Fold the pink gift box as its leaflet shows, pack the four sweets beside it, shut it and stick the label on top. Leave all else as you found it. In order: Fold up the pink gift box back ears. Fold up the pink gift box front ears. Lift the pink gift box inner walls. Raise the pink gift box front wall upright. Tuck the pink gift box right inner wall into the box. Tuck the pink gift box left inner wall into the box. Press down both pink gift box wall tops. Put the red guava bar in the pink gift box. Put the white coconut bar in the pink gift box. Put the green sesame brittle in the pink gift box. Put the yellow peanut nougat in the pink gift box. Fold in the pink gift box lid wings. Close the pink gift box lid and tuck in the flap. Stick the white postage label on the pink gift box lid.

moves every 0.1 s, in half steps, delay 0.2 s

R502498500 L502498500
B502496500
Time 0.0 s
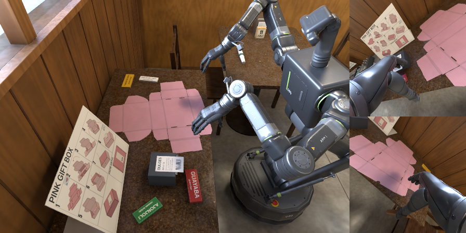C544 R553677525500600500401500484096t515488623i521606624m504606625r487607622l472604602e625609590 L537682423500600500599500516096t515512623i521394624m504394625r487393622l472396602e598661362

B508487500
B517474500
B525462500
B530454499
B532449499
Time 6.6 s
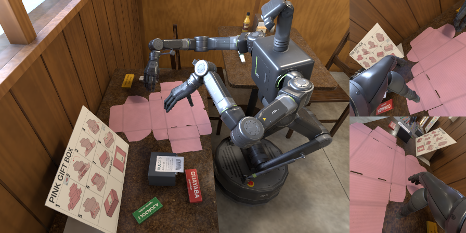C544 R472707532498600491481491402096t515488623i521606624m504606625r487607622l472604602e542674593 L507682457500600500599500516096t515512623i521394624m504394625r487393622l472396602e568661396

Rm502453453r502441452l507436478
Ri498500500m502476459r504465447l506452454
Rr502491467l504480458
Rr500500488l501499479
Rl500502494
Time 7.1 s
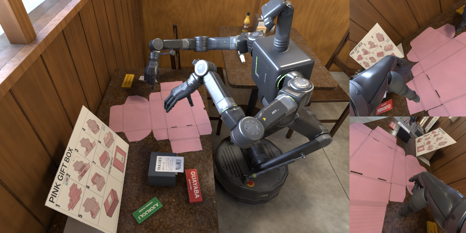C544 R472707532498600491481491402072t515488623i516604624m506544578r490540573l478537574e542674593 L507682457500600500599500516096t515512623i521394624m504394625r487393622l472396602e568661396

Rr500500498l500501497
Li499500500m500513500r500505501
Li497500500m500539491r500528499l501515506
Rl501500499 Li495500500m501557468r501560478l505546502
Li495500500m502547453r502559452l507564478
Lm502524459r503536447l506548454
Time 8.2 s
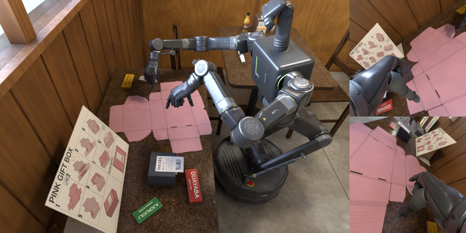C544 R472707532498600491481491402072t515488623i516605624m506544575r490540566l479539560e542674593 L507682457500600500599500516072t515512623i515395624m506457575r490460567l479462563e568661396

hold
Ll500500499
Ll500500499
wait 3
R502498498500498500500t500501500i500499500 L493508495500514502500t500497501i500502501
R502500498t500505501i500495501m500500499 L484520490500530502500i500505502
R500502498500496500500t500519504i500482504m500500497r500501498l500500498 L481526485502536502500t500496501
R500502500500496500500t500506501i500495501m500500499r500501500l500499500 L482524487503536504500t500496501i500509502m500500499l500499499
R502500500500496500500t500504501i500496501 L482524487503536504500t500481504i500522503m500500497r500500498l501500498
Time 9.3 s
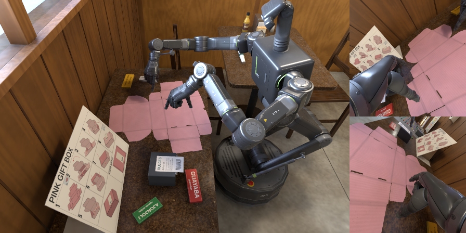C544 R471707532499600491482491402069t515489623i516603624m506544574r490540566l479539560e542674592 L505684456500600500600500506069t515510624i515396624m506457575r490460566l479461560e570662394

R502500500500496500500t500505500i500494500m500500499r500500499l500500499 L482524487503538504500t500495500i500502500m500500499r500499500l500500499
R500500500500496500500t500500499i500500499m500500501r500500501l500501500 L480524487503538504500i500498498m500500501r500500501
R500500500500496500500t500508501i500492501m500500499r500500499l500501499 L480526487500536502500i500493498r500500501l500500501
R502500500500496500500t500496499i500504499m500500502r500500501l501500501 L480526489500536502500t500500499i500500499
R502500500t500501499i500498499 L482524489503536504500t500496500i500504499
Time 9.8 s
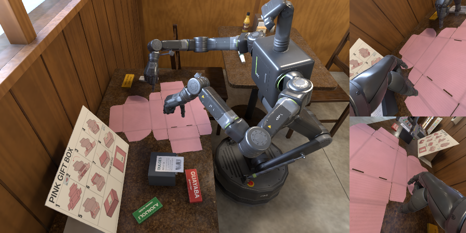C544 R471709531499600491486491401050t515502626i516590627m506544573r490541565l478539559e541674591 L500691453498600502596503473053t515500626i515407626m506457573r490459566l478461559e575668390

R500500500500496502500t500498499i500501499 L482524489503536504500e502510500
R500502498t500502499i500498497 L482524487503536504500t500496499i500505495
R502502498500496500500t500503498i500496494 L480524489503536504500t500496497
R502502500500496500500t500504496i500495492 L480526489500536502500t500496495i500505492
R500502500500496500500t499506493i499496493 L480524489500536502500t500495493
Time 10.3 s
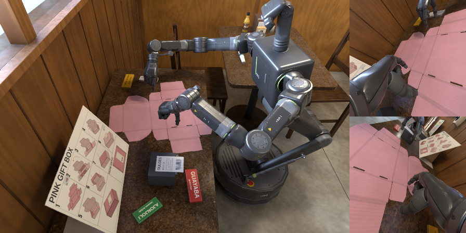C544 R471709531499600491489491401050t515502625i516590625m506544574r490541566l479539560e541674589 L494698450497600504582505443049t516498625i515411624m506457574r490460566l479461560e576671390

R500502502500496500500t499504493i499496492 L482524487501538504500t499496494i500505493
R502502500500496500500t500504492i500497494 L482526487503538504500t499495491i500503495
R502504500500496500500t500507497i500495499m500500499 L480526487500536502500t500492499i501507499m500500498r500500499l500500499
R500508500500496500500t501517496i502486497m500500497r500500498l500500498 L480530489500536502500t500499497i500501497m499500500r500500499l501500500
R500514500t501504493i501497495m499500500r500500501l499500500 L482538491501536504500t501496494i500502496m500500501r499500500
